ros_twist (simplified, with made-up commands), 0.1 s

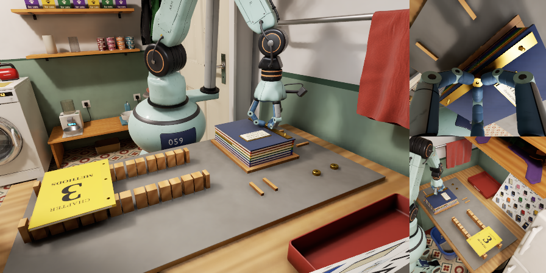R 307 221 78, 0 0 -100, 32 -95 0, 14, tips 0 -15 132, 12 7 131, -14 7 132. Base. Camera 884 -243 363, -84 36 -40, 41 91 -4

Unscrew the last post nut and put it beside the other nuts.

twist: {linear: {x: 0.000, y: 0.000, z: 0.000}, angular: {x: 0.00, y: 0.00, z: 2.25}}
gripper: {position: 0.000}
thumb: {thumb_x: 0.000, thumb_y: 0.000, thumb_z: 0.000}
index: {index_x: 0.000, index_y: 0.000, index_z: 0.000}
middle: {middle_x: 0.000, middle_y: 0.000, middle_z: 0.000}
cmd_vel: {linear: {x: 0.000, y: 0.000}, angular: {z: 0.00}}
